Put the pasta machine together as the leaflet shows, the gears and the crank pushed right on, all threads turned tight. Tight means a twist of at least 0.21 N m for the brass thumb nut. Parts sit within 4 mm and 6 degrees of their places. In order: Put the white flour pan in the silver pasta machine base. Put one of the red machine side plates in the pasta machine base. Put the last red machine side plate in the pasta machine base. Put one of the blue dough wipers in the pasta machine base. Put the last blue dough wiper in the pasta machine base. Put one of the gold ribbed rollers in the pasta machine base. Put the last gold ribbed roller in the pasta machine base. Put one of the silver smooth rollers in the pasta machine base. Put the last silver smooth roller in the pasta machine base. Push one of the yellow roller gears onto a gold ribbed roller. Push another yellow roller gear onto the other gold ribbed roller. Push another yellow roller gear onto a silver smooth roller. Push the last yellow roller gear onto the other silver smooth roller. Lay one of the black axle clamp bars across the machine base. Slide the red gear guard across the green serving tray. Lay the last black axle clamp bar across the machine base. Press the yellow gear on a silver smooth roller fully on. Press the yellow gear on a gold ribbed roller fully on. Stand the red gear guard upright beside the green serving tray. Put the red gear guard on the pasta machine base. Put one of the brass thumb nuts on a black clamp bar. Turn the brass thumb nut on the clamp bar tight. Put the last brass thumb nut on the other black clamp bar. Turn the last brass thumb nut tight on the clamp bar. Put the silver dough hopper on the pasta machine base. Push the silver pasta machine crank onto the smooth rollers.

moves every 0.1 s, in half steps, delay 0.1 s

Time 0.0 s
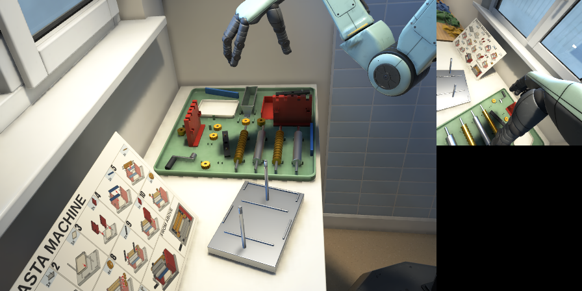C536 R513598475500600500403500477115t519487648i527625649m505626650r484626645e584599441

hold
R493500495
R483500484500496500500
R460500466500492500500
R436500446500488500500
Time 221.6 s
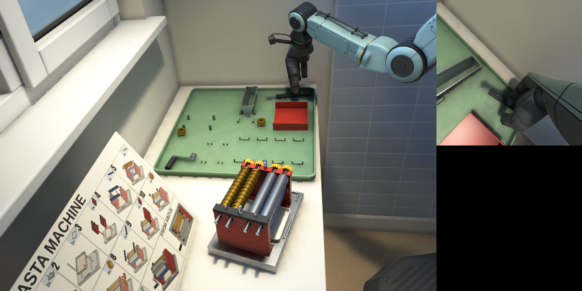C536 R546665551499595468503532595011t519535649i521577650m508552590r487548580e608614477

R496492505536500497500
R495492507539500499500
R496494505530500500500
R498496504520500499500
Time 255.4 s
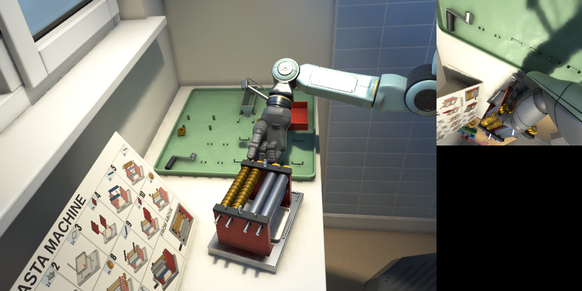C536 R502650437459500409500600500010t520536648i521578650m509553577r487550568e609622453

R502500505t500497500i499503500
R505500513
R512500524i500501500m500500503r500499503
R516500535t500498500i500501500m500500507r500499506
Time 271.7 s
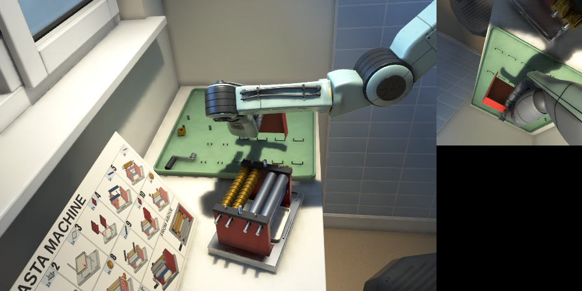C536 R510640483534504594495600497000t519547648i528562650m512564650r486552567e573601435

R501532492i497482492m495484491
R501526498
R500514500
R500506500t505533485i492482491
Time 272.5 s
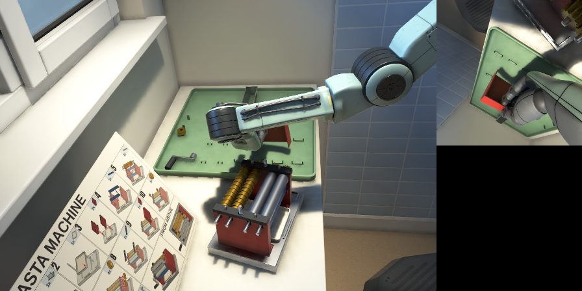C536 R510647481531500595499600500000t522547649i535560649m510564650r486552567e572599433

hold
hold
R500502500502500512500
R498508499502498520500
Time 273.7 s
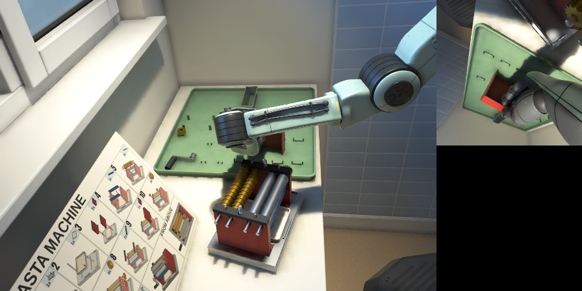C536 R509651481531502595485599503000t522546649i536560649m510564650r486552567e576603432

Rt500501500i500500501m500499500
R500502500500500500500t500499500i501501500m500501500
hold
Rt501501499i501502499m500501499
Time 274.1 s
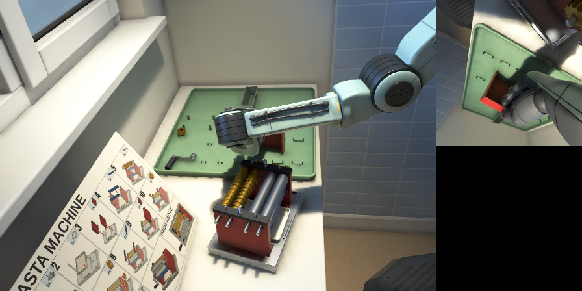C536 R509651481531502595484599503001t522543649i536561650m510565650r486552567e576603432

Rt500501500i500502500m500502500r500500501
R499498497t500497499i500506500m500505500r500499501
R497498490t499493499i499510500m499508500r500498506
R493498475t498493499i497510501r500499506
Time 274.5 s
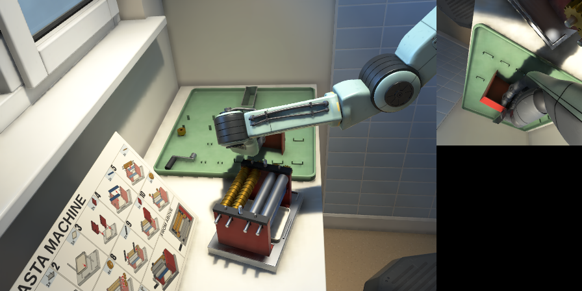C536 R509651480531503595484599503006t522542649i536565649m510569650r486551568e576603432

R488494465t498497500m499504500r500499506
R486484460t499501500i497503500m499501500r500499506
R487476462t499502500i498501500r500499506
R493474475i498501500
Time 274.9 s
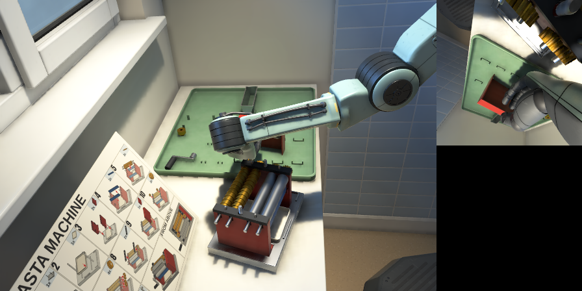C536 R507649472531502595484599503017t520537648i532573650m509574650r486549576e573600429

R497478490
R501486498i499500500
R500496500
hold
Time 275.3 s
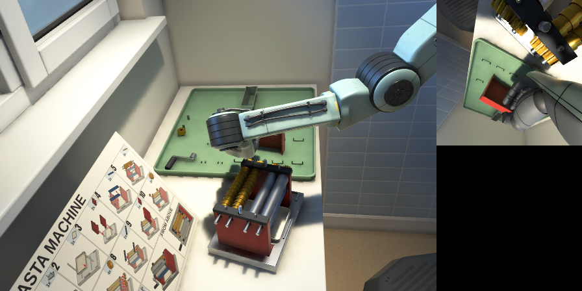C536 R506645470531503595484599502017t520538648i531574650m508574650r486549579e573599427

hold
hold
Rt500491502i501513501m500505501r500499502
Rt497465502i501541498m500528501r500501515
Rt498440493i500562488m499557493r497530547
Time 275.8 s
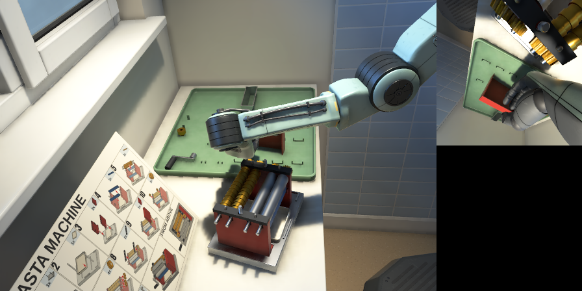C536 R506645470531503595484599503020t519537649i531576650m508575650r486549580e572599427

Rt500433479i498561479m497568481r496582550
Rt500453478i495538481m497552477r497601525
Rt500475483i496520487r501571499
Rt501491492i498509493m499511492r502535487
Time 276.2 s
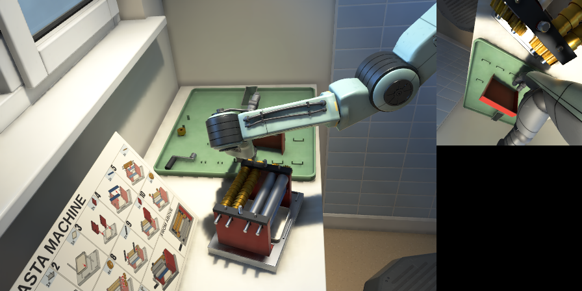C536 R506645470531503595484599503115t518466635i529646633m506645635r482620636e572599427

Rt502497496r501513493
hold
Rt501503502i500501500m500499501r500501500
R499500502497502501500t500510509i500496504m500496504r500495505
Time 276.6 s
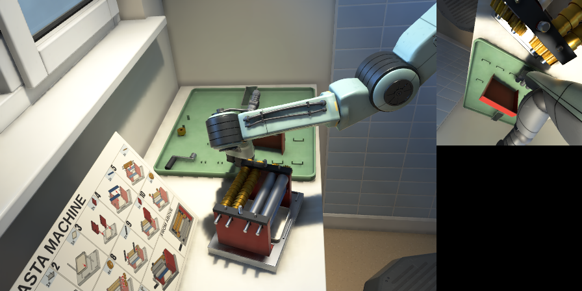C536 R506645470531503595484599503115t519457626i527655626m505655627r484656623e572599427

R496498505492506503500t500512510i500493507m500492507r500492508
R491494511482516506500t500510508i500490509m500490509r500490509
R486494518475524509500t500509506i500489509m500489509r500489509
R484494524467530512500t500507505i500488509m500489509r500489509
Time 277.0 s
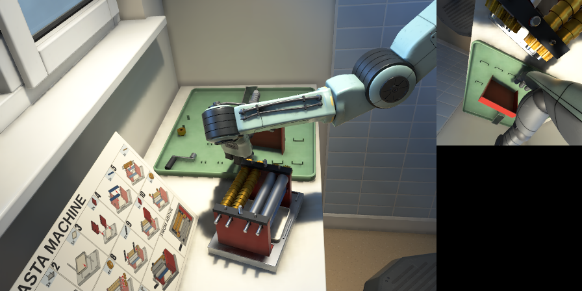C536 R505645471536510593482598497115t519468636i527649633m505648634r484648630e570597429

R483494525464534513500t500506503i500495504m500495504r500495504
R485492526462534515500t500503502i500496504m500495504r500495503
R487492527462534515500t500498500i500501500m500499500
R489492528462536515500t500499499i500494502m500496501
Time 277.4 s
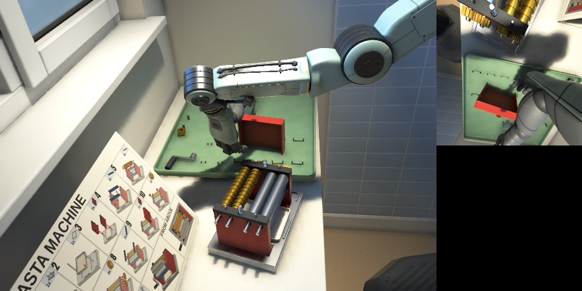C536 R502645476555536575470593477115t519476641i527639640m505639642r484639638e562587440

R491492527462536515500t500494496i500497502m500499501
R493494527461534516500t500499498
R496496526461534516500t500503501
R498496527462536515500t500513505i500495501m500497500
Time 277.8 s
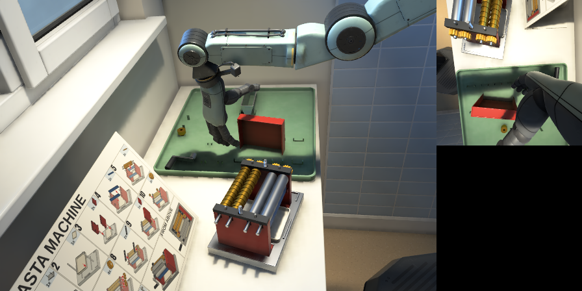C536 R500644480566564540449577461115t520473639i527636643m505637644r484637639e559579457

R500498526462536515500t500501500i500500499m500499500r500501500
R503498525463536515500t500499500i500502499m500501500
R505500526463536515500i500503499m500502500r500500501
R507500525462534515500t501499500m500501500r500499500
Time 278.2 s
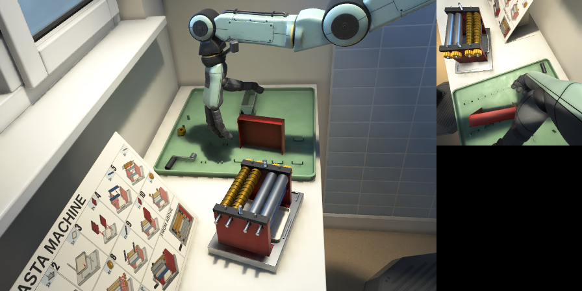C536 R500644484565576507433561457115t520477641i527635643m505636644r484638639e562579468

R510500523462534513500t501500500
R512502522462536513500t499500500
R512502522462536515500t499500500
R516504519462534515500
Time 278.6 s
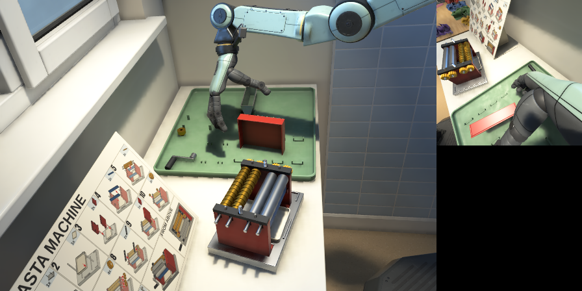C536 R501644487553579468417541463115t520477641i527636643m505637644r484636639e570583479

R517504518462534515500
R519504517462536513500
R521504517462536513500
R522506515462534515500
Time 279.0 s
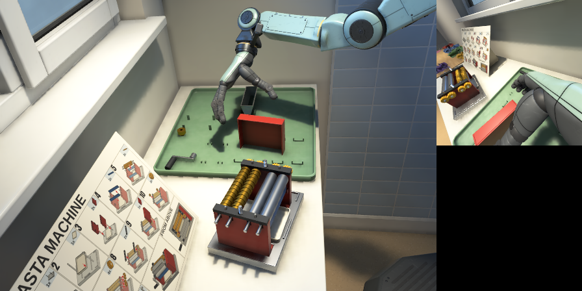C536 R504644490531569435405522478115t519477641i527636643m505637644r484637639e582592486

R523508512460534514500
R526508511460534514500
R527508509462534515500
R527510507462534513500
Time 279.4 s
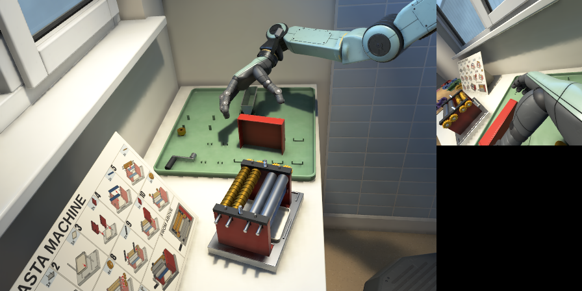C536 R508644492504548412400507499115t519477641i527636643m505637644r484637639e596603486

R530510506462534513500
R529512503462534513500
R528516501465532512500
R520526498475524509500
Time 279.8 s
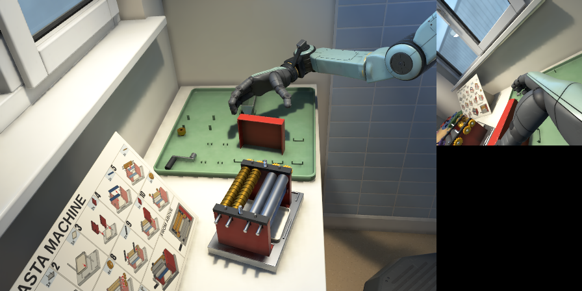C536 R513645494476520405403500525115t519477641i527636643m505637644r484637639e609614479

R512534496482514506500
R504532495490506503500
R500524496497502501500
R499514497
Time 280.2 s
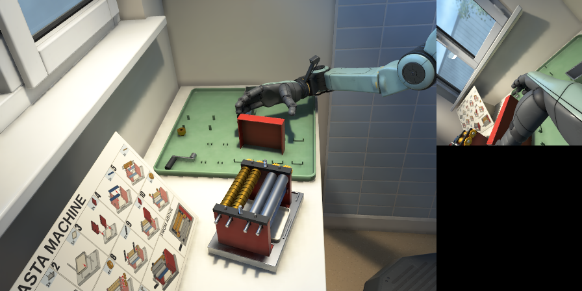C536 R515651493463505407407500537115t519477641i527636643m505637644r484637639e614617475

hold
hold
R500500500
hold
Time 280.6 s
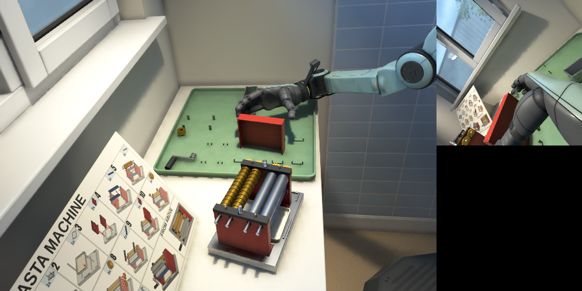C536 R515652493463505407407500537115t519477641i527636643m505637644r484637639e614617476

hold
R500508494
R497514486500502500500
R492516473
R488512465t500501501i500499501m500498501r500499501
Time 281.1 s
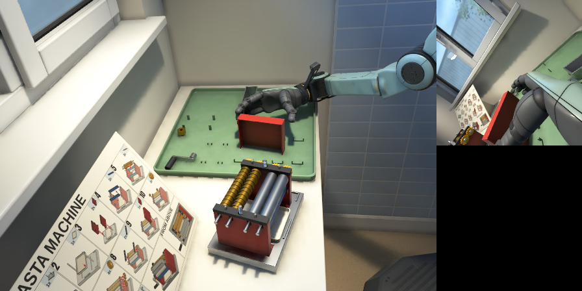C536 R515654491462505407407500538115t519477641i527636643m505637644r484637639e614617475

R490506472t500505503i500496503m500495503r500496503
R493502484t500508505i500492505m500491505r500493505
R499502493t500510505i500491505m500494504r500490505
Rt501503502i500499500m500495503r500495503
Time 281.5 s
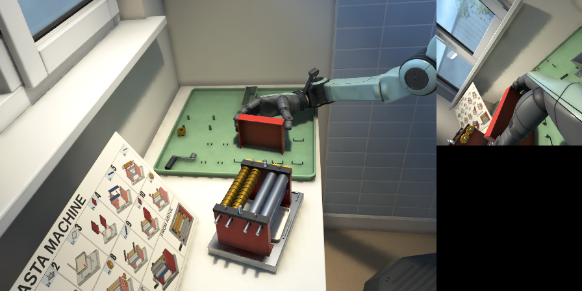C536 R513656486462505407407500538115t519481645i527632646m505631647r484632643e614619471

Rt500507501i500495501m500499499r500499501
Rt500522504i500489503m500496499r500498501
Rt500536505i499481505m500492500r500495501
R499498502t500537505i499479505m500489501r500493502
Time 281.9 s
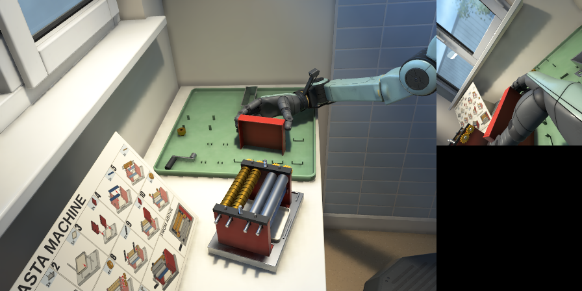C536 R513656486462505407407500538115t520483645i527630646m506630647r484630644e614619471

R499494502m500488502
R500486500
R501470498
R500456500i500478506r501492502
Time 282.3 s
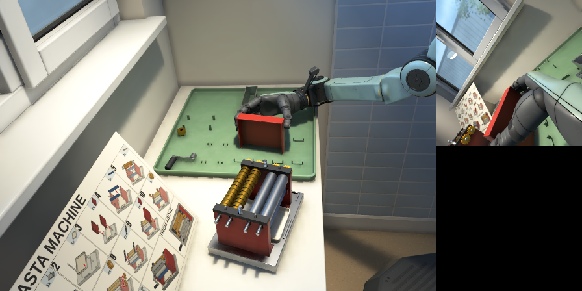C536 R513652486462505407407500538115t520485646i527630646m505630647r484630644e616620469

R500458500
R500470500
R500484500
hold
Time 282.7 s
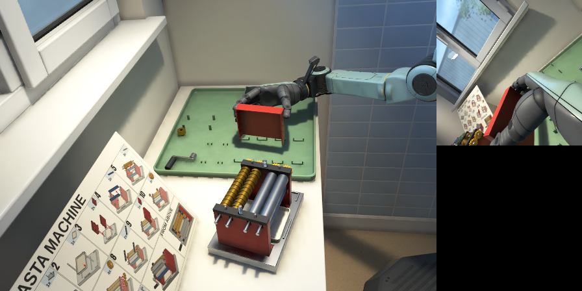C536 R513646486462505408407500538115t520485646i527631646m505630647r484630644e618621467

Rt498534504
hold
R501498498
R501492487
R501484472
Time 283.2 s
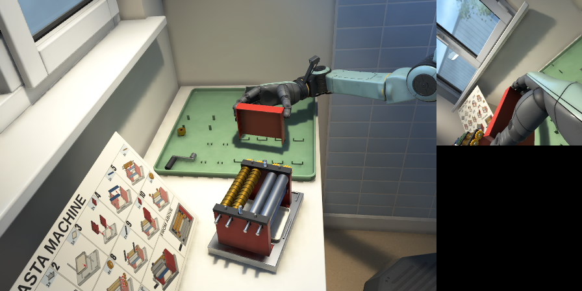C536 R513645485462505407407500538115t519485646i527631646m505630647r484630644e618622467

R502470447
R502456421497502501500
R503448404
R503442398499502502500
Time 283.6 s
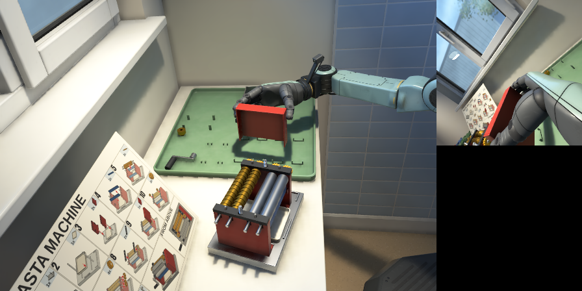C536 R513638472462505408408500538115t519485646i527631646m505630647r484630644e624626457

R502440395498502504500
R502442395
R504446400497502503500
R504454411t497534504
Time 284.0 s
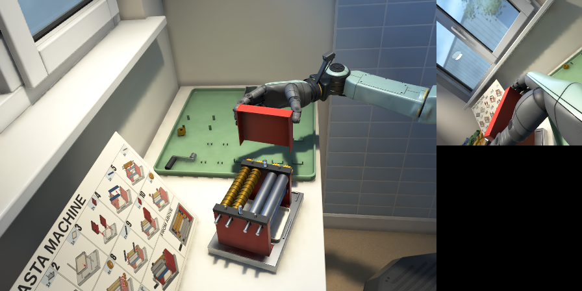C536 R513625448460504408408499540115t519485646i527631646m505630647r484630644e635629444

R502474432
R501492455
R500504478
R500510496
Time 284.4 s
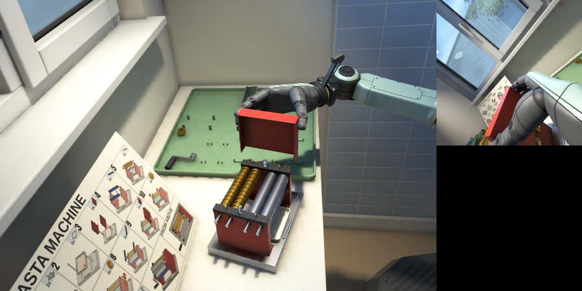C536 R514620435460503409409499540115t518484646i527631646m505630647r484630644e642630439

R500508500
hold
hold
R500500500t500534504
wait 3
R502508501
